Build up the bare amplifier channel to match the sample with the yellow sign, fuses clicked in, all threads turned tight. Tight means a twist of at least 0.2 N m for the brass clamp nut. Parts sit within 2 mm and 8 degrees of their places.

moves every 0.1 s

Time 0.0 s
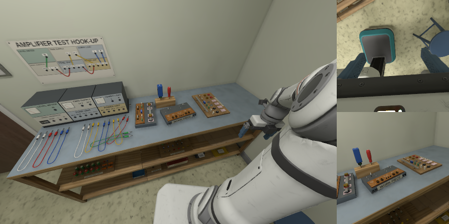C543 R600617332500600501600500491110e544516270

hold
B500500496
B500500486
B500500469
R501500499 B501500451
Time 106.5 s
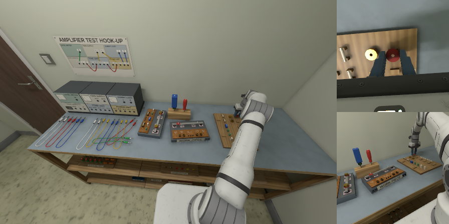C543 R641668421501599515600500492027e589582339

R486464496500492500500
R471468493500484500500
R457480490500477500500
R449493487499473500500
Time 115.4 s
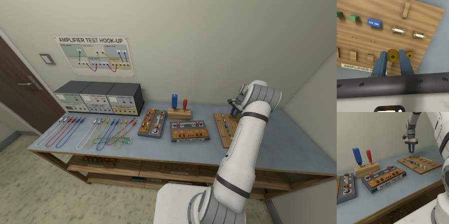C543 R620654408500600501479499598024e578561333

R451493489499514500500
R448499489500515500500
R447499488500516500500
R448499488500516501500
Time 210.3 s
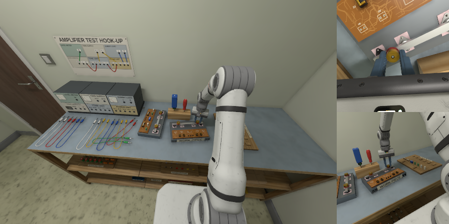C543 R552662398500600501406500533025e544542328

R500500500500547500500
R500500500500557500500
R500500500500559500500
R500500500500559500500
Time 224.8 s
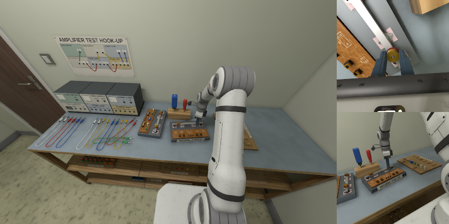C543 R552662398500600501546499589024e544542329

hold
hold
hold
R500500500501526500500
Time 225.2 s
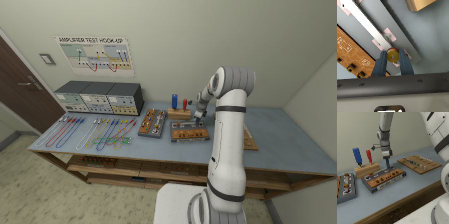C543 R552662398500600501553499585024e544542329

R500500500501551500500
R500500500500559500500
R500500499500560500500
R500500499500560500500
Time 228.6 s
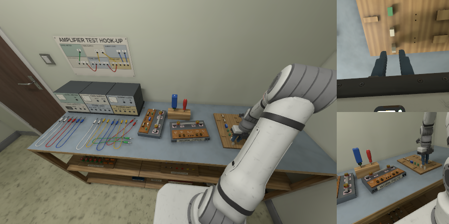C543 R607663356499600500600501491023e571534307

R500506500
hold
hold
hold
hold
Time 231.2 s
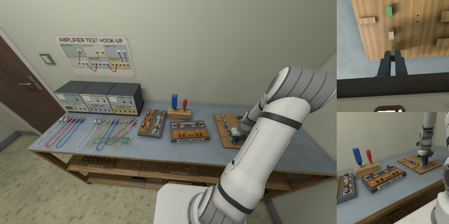C543 R607666356501600501600499492008e572535309

R485465503500507501500
R469470507499513500500
R457483510499517500500
R450495511500520500500
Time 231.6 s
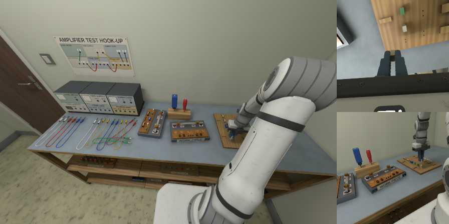C543 R598654358501600501598499479008e562528303

R448500511500521500500
R447500511500522501500
R447500511500522501500
R448500511500522501500
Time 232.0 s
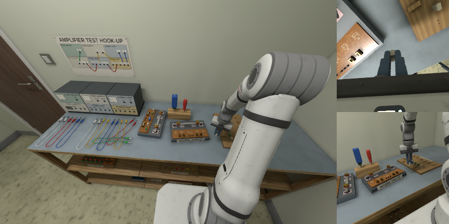C543 R573654363501600500584499445008e551526304

R448500512500522501500
R447500512500522500500
R447500512501521500500
R447500512501521501500
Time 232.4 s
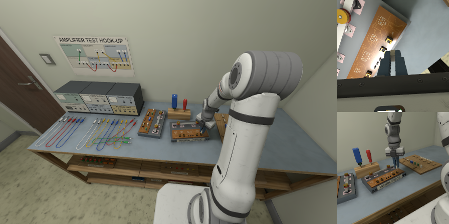C543 R552653368501600500564499423008e541526306

R448500512500522501500
R448501513500522501500
R447501513501522501500
R448501512501522501500
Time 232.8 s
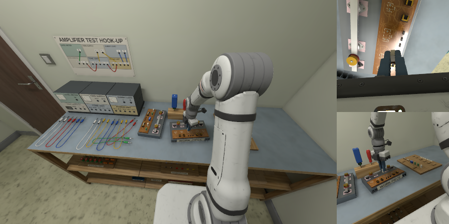C543 R526654374500600500532500405008e532528310

R450506511500520500500
R456512510500518500500
R472517507500512501500
R489518503
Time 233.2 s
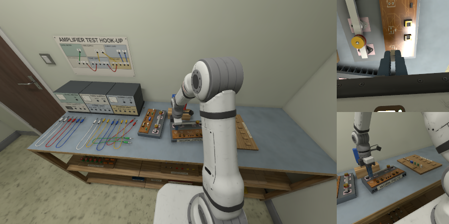C543 R509657377501600500508500400008e523532315

R499513501
R500507500501500500500
hold
hold
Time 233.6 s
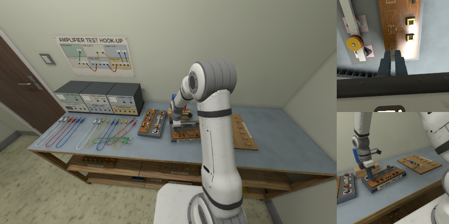C543 R508662378500600501506501400008e522534318

hold
R500501500
R500502499
R500504499
R500504499
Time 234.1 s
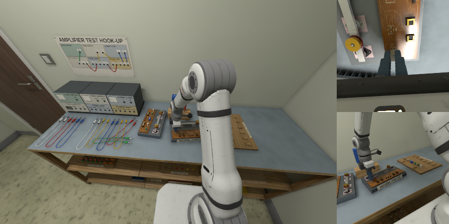C543 R508663378500600501506501400008e522534318

R500504500
R500504500
hold
hold
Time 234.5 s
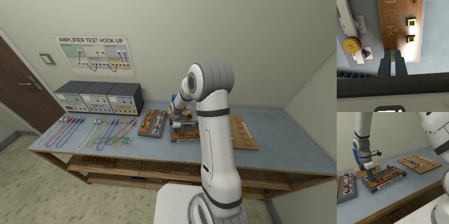C543 R508665378500600501506501400008e522535319

hold
R500501500
R500503500
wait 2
R500501500500500500510
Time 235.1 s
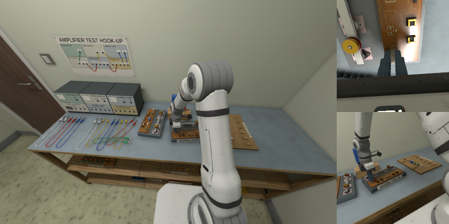C543 R508665378500600501506501400008e522535320

hold
hold
hold
hold
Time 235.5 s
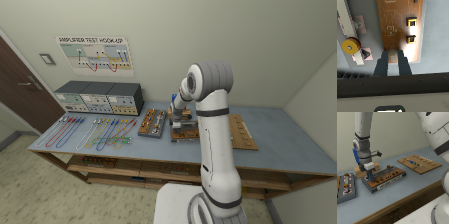C543 R508665378500600501506501400018e522535320

hold
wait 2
R500493500
R501485500500500500505
R503476499500499500500
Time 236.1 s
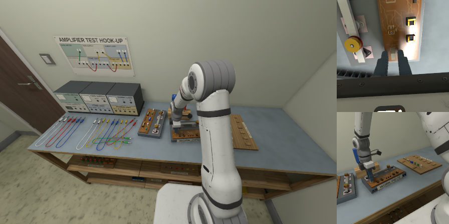C543 R508662378500600501506501400018e522534318

R508471499500497500500
R525478499500490500500
R543490499499483500500
R551498499499480500500
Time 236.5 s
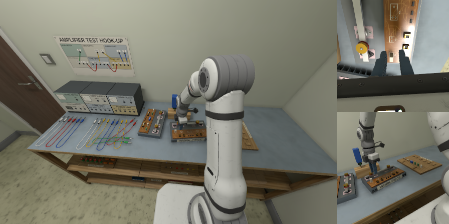C543 R519654377500600501521501402023e528529312

R552500499500479500500
R551500498500479500500
R552500498500479500500
R552500499500479499500
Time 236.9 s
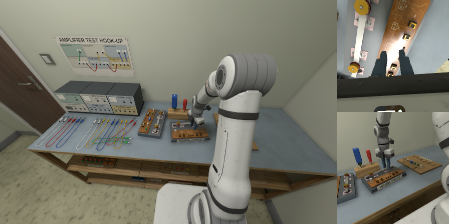C543 R541654377499600500550501414023e538529311

R552500499500479499500
R552500498500479500500
R552500499500479500500
R552500499500479499500
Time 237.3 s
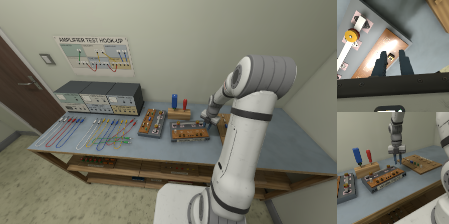C543 R564654376499600501575501434023e548530312

R551500498500479499500
R551500498500479499500
R552500499500479499500
R552501499500479500500
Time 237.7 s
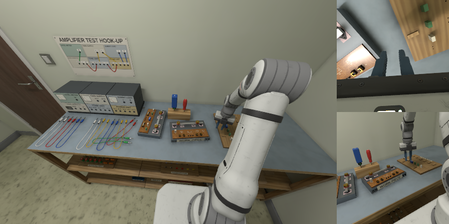C543 R587654376500600500592501461023e559533313

R551502499500479500500
R546510498500481499500
R539518499500484499500
R523521500500490499500
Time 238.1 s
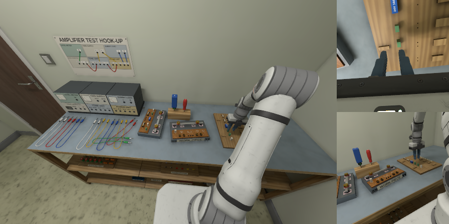C543 R605657375499600500599501485023e570539316

R508519500
R500512499
R500506500500500500500
hold
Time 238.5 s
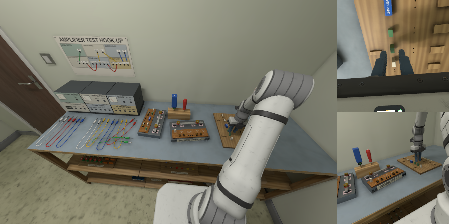C543 R609664375500600500600500491023e573542318

R500501500
hold
hold
R500505500
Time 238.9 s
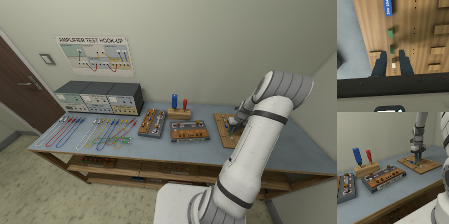C543 R609664375500600500600500491023e573542318

R499510499
R499514499501500500500
R500514500
R500512500
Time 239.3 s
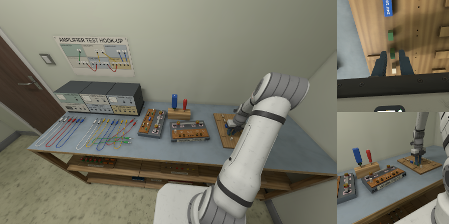C543 R609669375500600501600500491023e574544320

R500508500
hold
hold
R500500500500500499477
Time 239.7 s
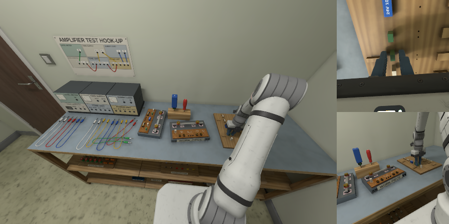C543 R609671375500600501600500491023e575545321

hold
hold
hold
hold
